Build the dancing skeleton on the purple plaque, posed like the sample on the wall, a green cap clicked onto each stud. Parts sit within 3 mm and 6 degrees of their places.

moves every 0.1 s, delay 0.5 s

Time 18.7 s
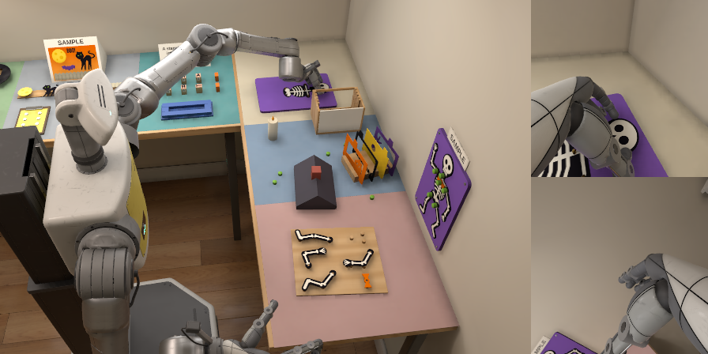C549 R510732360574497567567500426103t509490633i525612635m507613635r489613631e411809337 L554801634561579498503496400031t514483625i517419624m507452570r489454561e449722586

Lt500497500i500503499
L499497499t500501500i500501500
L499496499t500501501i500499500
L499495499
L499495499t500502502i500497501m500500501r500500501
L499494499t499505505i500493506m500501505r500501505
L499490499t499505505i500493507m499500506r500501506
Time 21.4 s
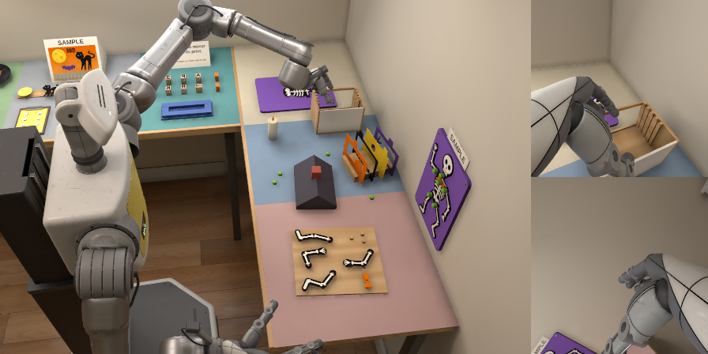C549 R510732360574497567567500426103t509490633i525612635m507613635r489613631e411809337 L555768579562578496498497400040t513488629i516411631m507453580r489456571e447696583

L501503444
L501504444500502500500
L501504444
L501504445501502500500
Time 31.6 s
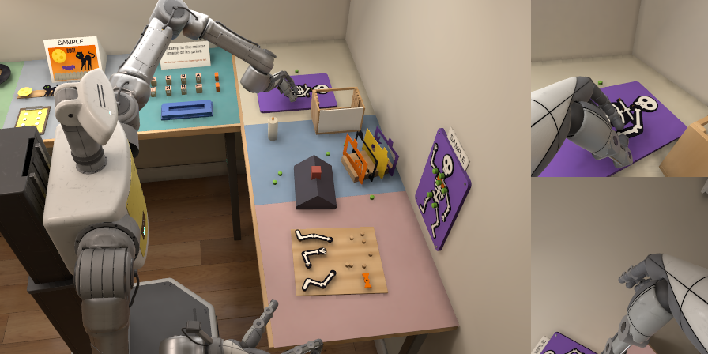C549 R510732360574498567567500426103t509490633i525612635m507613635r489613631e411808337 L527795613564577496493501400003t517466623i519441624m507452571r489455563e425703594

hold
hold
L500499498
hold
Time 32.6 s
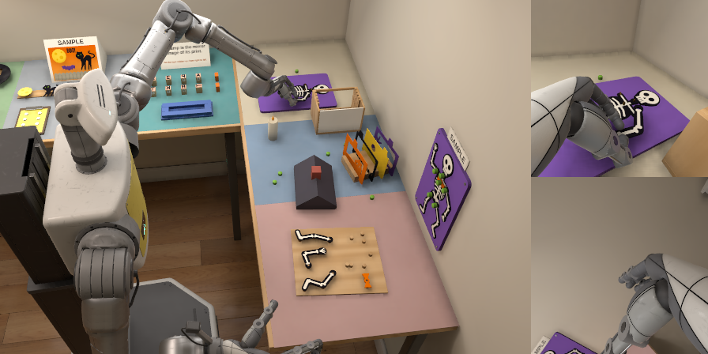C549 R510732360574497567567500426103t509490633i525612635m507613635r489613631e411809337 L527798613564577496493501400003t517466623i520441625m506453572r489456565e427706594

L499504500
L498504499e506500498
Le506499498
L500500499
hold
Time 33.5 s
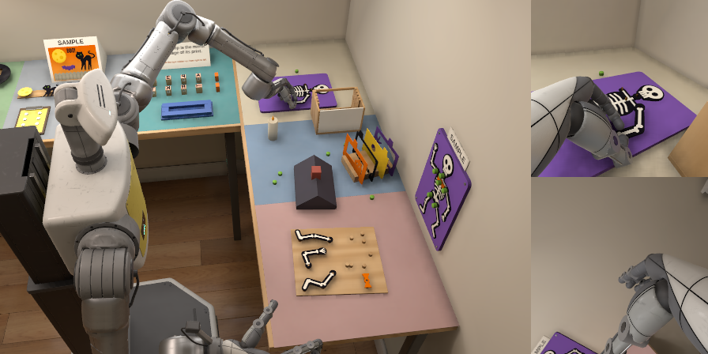C549 R510732360574497567567500426103t509490633i525612635m507613635r489613631e411809337 L527802614562579497494501400003t517466623i520441624m506453572r489456565e430706593

L501492500501497510500
L501494499501498508500
L500497499500499504500
hold
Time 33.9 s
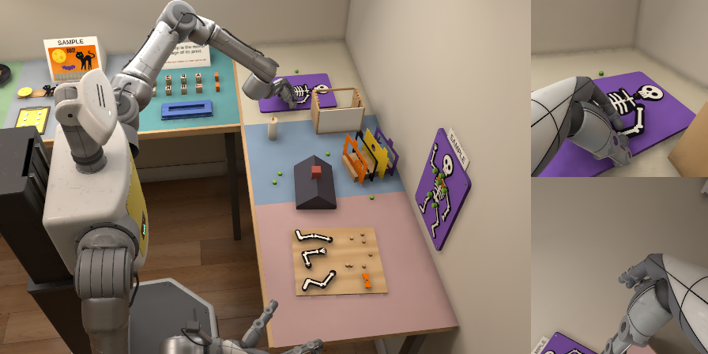C549 R510732360574497567567500426103t509490633i525612635m507613635r489613631e411808337 L527802614562579497494501400003t517466623i520441624m506453572r489456565e430706593

hold
L498500500
hold
L499501500
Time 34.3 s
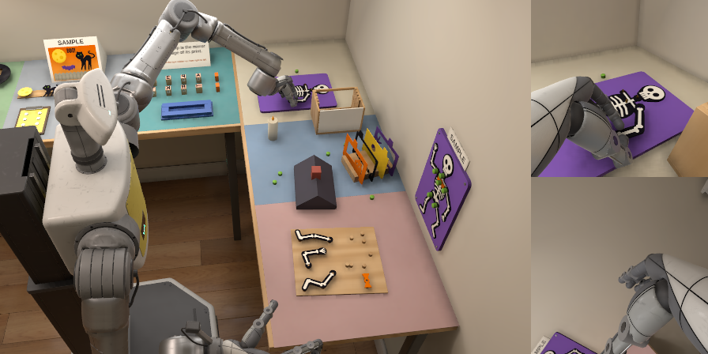C549 R510733360574497567567500426103t509490633i525612635m507613635r489613631e411808337 L527800614554584499496502400003t517466623i520441624m506453572r489456565e433704592

L499503499
L499504499
L499504499
Lt502496498m500500501
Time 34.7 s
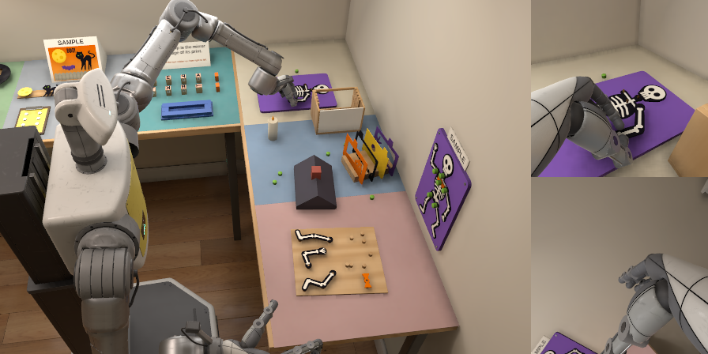C549 R510732360574497567567500426103t509490633i525612635m507613635r489613631e411808337 L527800614553585499497501400003t517466623i520441624m506453572r489456565e433704592

L499500499500499500500
hold
hold
L500497499
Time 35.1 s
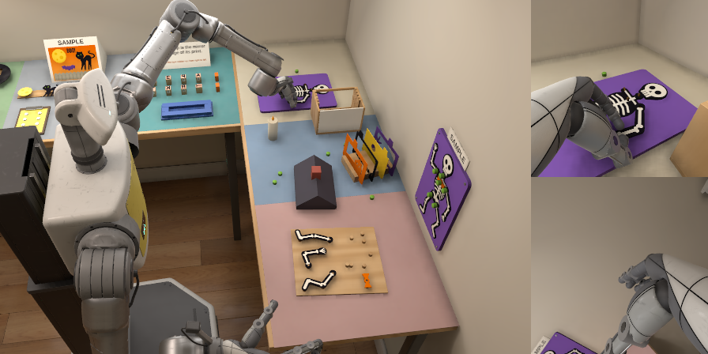C549 R510732360574497567567500426103t509490633i525612635m507613635r489613631e411808337 L527801614553585499497501400003t517466623i520441624m506453572r489456565e433704592

L500494499
L501492499501499505500
L501493498502498510500
L501495498502498509500
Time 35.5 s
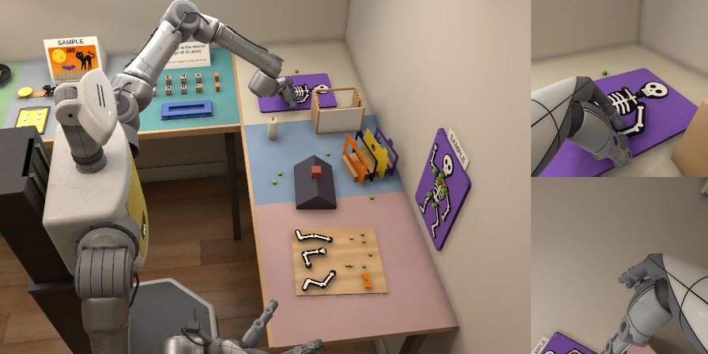C549 R510732360574497567567500426103t509490633i525612635m507613635r489613631e411808337 L527802614553585500498501400003t517466622i520441624m507453573r489456565e434705592

hold
hold
hold
hold
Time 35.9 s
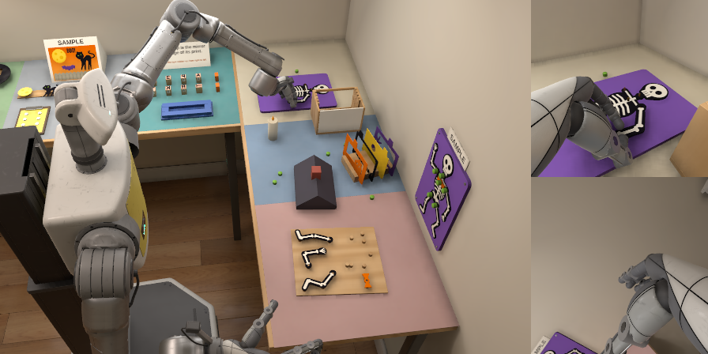C549 R510732360574497567567500426103t509490633i525612635m507613635r489613631e411808337 L527801614551586500498502400003t517466622i520441624m507453573r489456565e434704591

L500496499
L500495499
L499497499503499499500
L498500499505499498500
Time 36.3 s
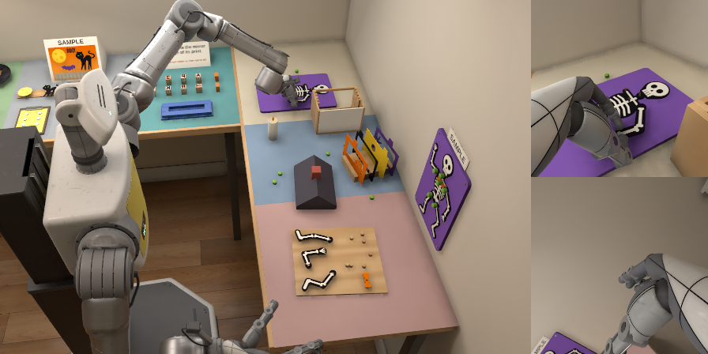C549 R510732360574497567567500426103t509490633i525612635m507613635r489613631e411808337 L527800614544590503500503400003t517466622i520441624m507453573r489456565e437703590

hold
hold
hold
L499500499502499499500
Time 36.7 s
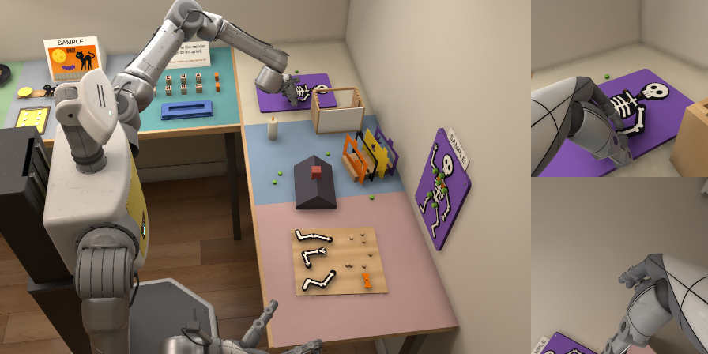C549 R510732360574497567567500426103t509490633i525612635m507613635r489613631e411808337 L527799614544590503500503400003t517466622i520441624m507453573r489456565e436703590

L499501499503499498500
L500502499
L499503499
L499504500
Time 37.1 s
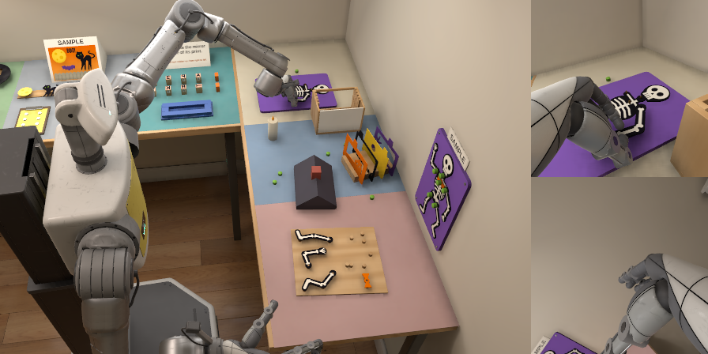C549 R510732360574497567567500426103t509490633i525612635m507613635r489613631e411808337 L527799614545589507501508400003t517466622i520441624m507453573r489456565e437703590

L499505500
hold
hold
hold
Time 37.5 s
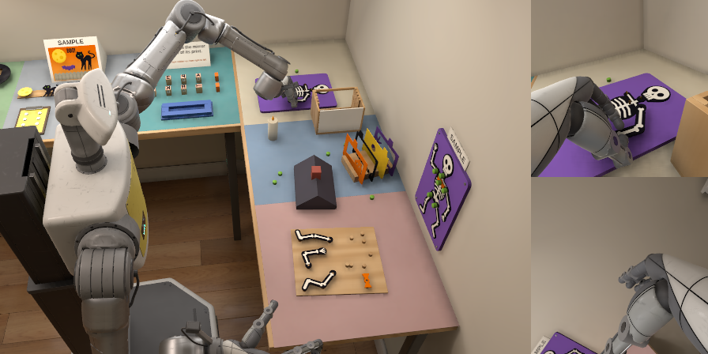C549 R510732360574497567567500426103t509490633i525612635m507613635r489613631e411808337 L527800614547588510502510401003t517466622i520441624m507453573r489456565e438704590

L499499499t501498500i500502499
L499500499t500499500i500501500
Lt500501500i500499500
L499498500
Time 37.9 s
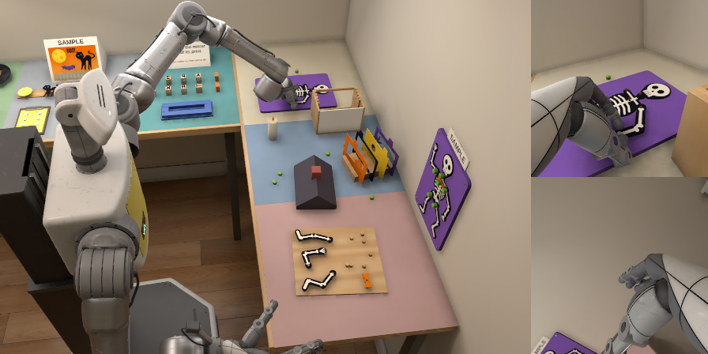C549 R510732360574497567567500426103t509490633i525612635m507613635r489613631e411808337 L527802614547588510502510401003t517466622i520441624m507453573r489456565e439705589

L499492499t500502500i500498500
L499484498t499505500i499493500m500500502r500501503
L499475490500501499500t499508500i499489499r500501504
L500469480500502499500t498510500i498487499m500500502r500501505
L500468467499503499500t499507500m500500502e494482498
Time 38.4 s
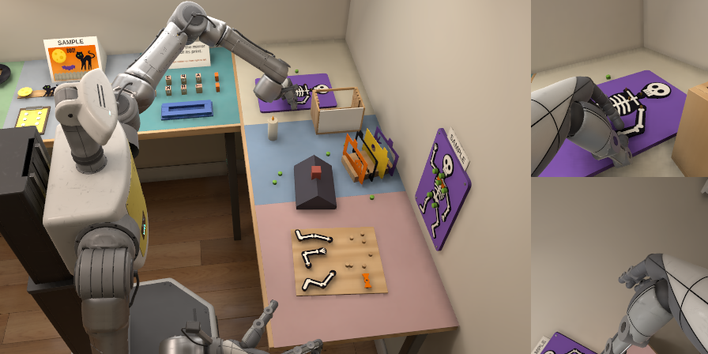C549 R510732360574497567567500426103t509490633i525612635m507613635r489613631e411808337 L527803614547588510502510401003t517466622i520441625m507453573r489456565e439705589

L501471457499503499500t500502500m500500505r500500502e498482496
L501476451499504499500t500499500
L501481448499504499500t501498500r500500501
L500484448499504499500t501497500
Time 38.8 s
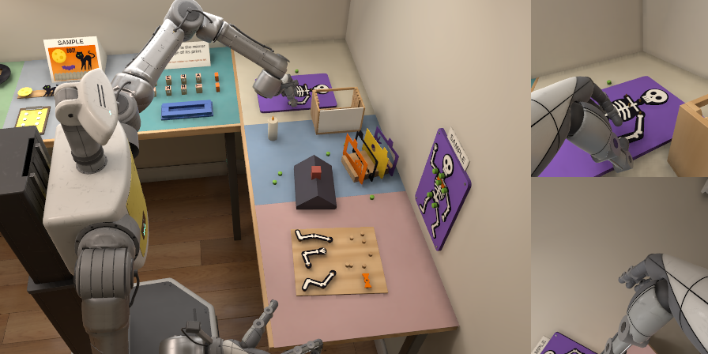C549 R510732360574497567567500426103t509490633i525612635m507613635r489613631e411808337 L527795611547588509501510401013t516472622i519432624m507453575r489457568e436702590

L500486446498504499500
L501488446498504499500e517491490
L501489445499504499500
L501491445499504499500
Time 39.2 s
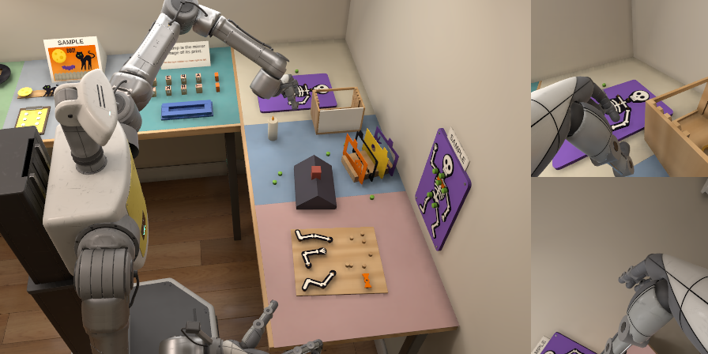C549 R510733360574497567567500426103t509490633i525612635m507613635r489613631e411809337 L527784593549587506496509400021t515476622i517425624m507453580r489457571e434695589

L501492446498504499500
L500493446498504499500
L500495446499504499500e530496480
L500495446499504498500e532496476
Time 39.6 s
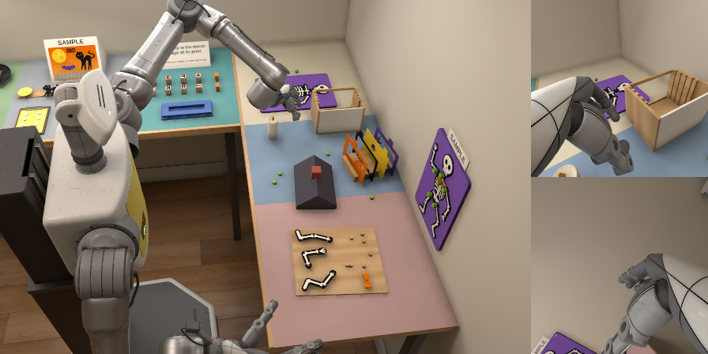C549 R510732360574497567567500426103t509490633i525612635m507613635r489613631e411809337 L528779571551586502491507401018t516473622i517425624m507453580r489457571e439692586

L501496446499504498500e532498475
L500497446499504499500e532499474
L500498446499505499500e532501471
L500498446498505499500e532503467
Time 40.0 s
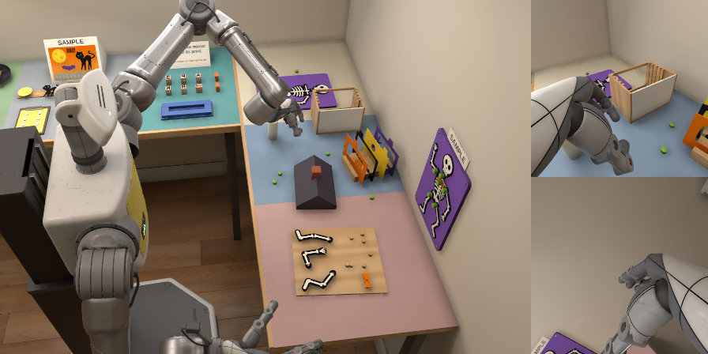C549 R510732360574497567567500426103t509490633i525612635m507613635r489613631e411809337 L528776548552585497486506401018t516473622i517425624m507453580r489457571e449690580

L501499446498504498500
L501501447498504498500
L500504447499504499500
L500506447499504499500
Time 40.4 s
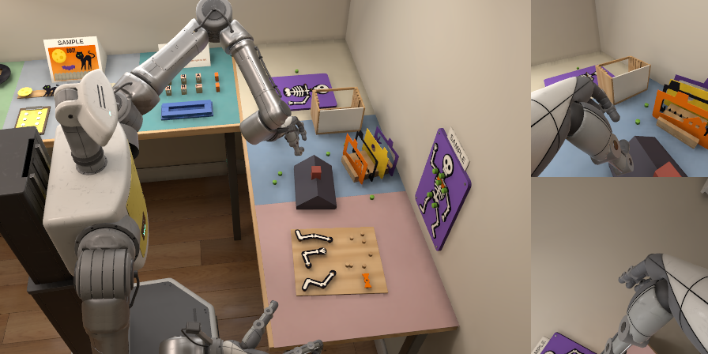C549 R510733360574497567567500426103t509490633i525612635m507613635r489613631e411809337 L528774525554584493480505402018t516473622i517425624m507453580r489457571e462689569

L500509447499504498500
L500513448498504498500
L500517451498504499500
L500522455499504499500
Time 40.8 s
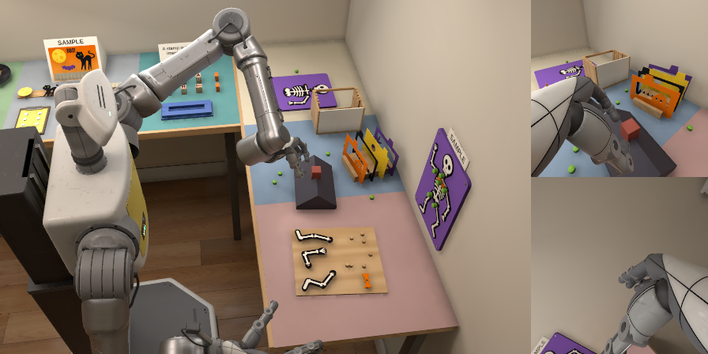C549 R510733360574497567567500426103t509490633i525612635m507613635r489613631e411809337 L528774502555583488474504403018t516473622i517425624m507453580r489457571e475691555

L500525461499504498500e515520463
L499527471
L499525482499502499500
L498520492
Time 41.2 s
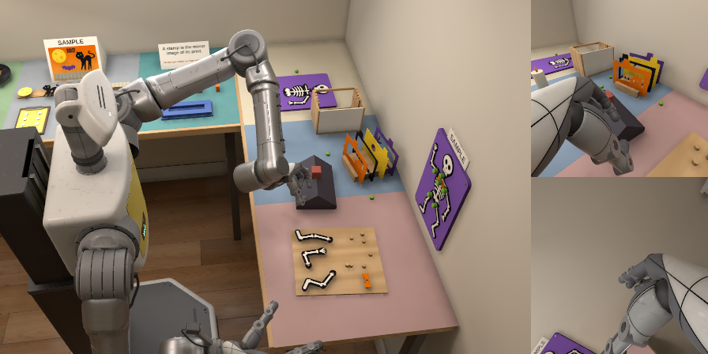C549 R510733360574497567567500426103t509490633i525612635m507613635r489613631e411809337 L528779480556581484469503405018t516473622i517425624m507453580r489457571e486696537

L499513498
L498507500
hold
L499499501
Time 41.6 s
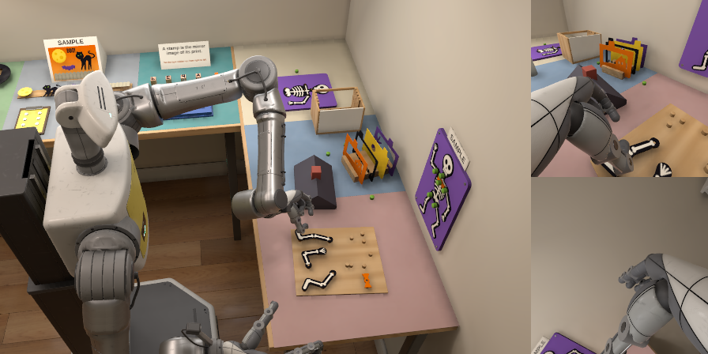C549 R510733360574497567567500426103t509490633i525612635m507613635r489613631e411809336 L529790464557580481466503406018t516473622i517425624m507453580r489457571e493705521

hold
hold
hold
L499499501
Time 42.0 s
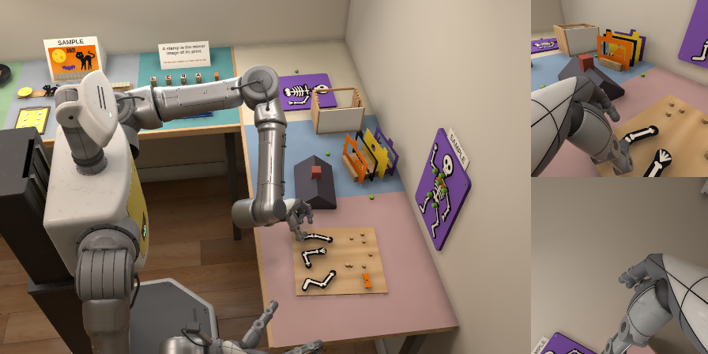C549 R510733360574497567567500426103t509490633i525612635m507613635r489613631e411809336 L528795463557580480465502406018t516473622i517425624m507453580r489457571e494710518

L499499502
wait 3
L504504498t500497500i500504500
L510508496t501495500i501505500
L512510496i501505500
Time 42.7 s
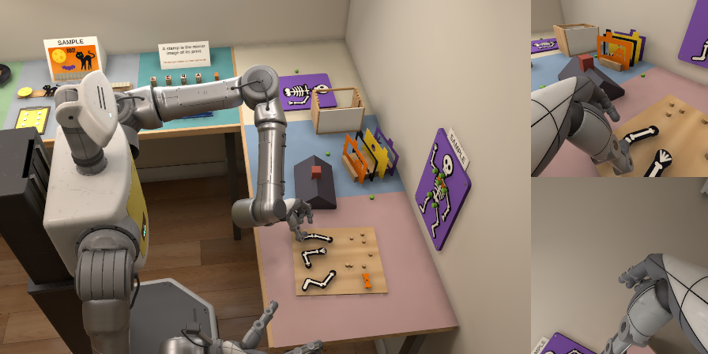C549 R510733360574497567567500426103t509490633i525612635m507613635r489613631e411809336 L528795463557580480465502407018t516473622i517425624m507453580r489457571e494710518

L510511497t501495500i501505500
L505510499t501495500i500505500
L501507500t501495500i500505500
Lt501495500i500505500
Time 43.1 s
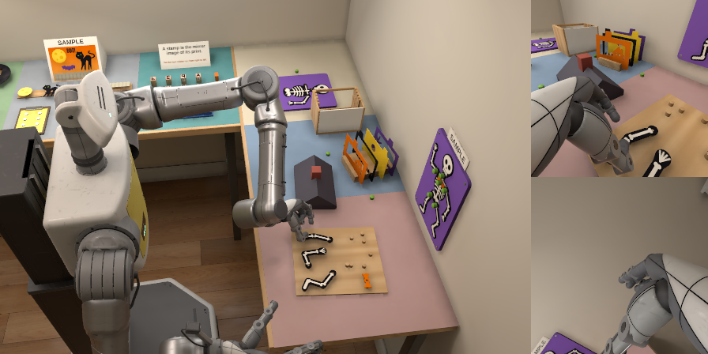C549 R510733360574497567567500426103t509490633i525612635m507613635r489613631e411809336 L530796463557580480464502407016t516472622i517427624m507453580r489457571e494711518

Lt501495500i501505500
L499499501t501495500i501505500
R499499501 Lt501495500i500503500
Lt500498499i500503498r500500499
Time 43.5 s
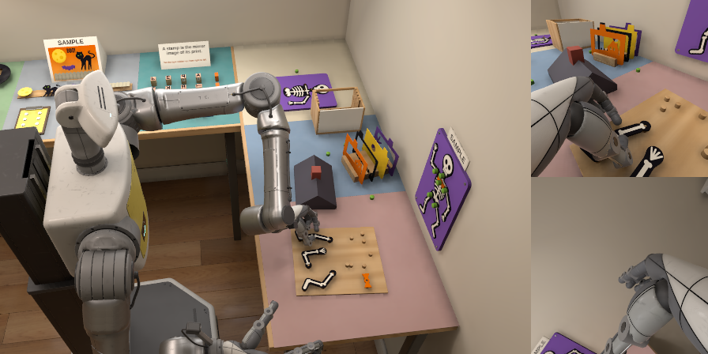C549 R510733360574497567567500426103t509490633i525612635m507613635r489613631e411809336 L534801461556580480465502407007t517466622i518433624m507453580r489457571e495715516

L499498501t501495498i501506497m500500497r500500497
L499492501t500496498
L499483502t501494498i501507497m500500496r500500497
L498472508m500500497r500500497
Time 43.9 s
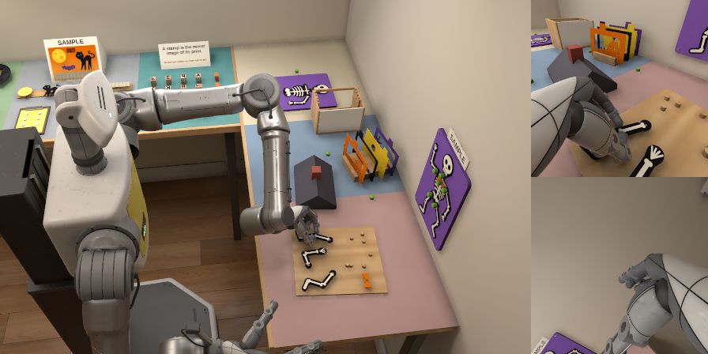C549 R510733360574497567567500426103t509490633i525612635m507613635r489613631e411809336 L534801461557580480465502407001t518462623i519436625m507453580r489457571e495715516

L496465517t500495499i500505498m500500497r500500497
L494463530500499500500m500500497r500499497
L492466540
L492471547t501495498
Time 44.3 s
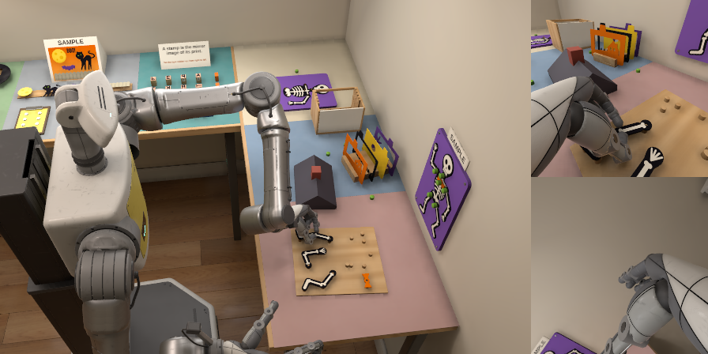C549 R510733360574497567567500426103t509490633i525612635m507613635r489613631e411809336 L534799461557580480465502406001t518462623i519436624m507453577r489457569e495714516

L491476552500499500500r500499500
L490480553t501494497i501506497
L490483554500499501500m500499499r500499499
L490487554i501507497m500499498r500499498
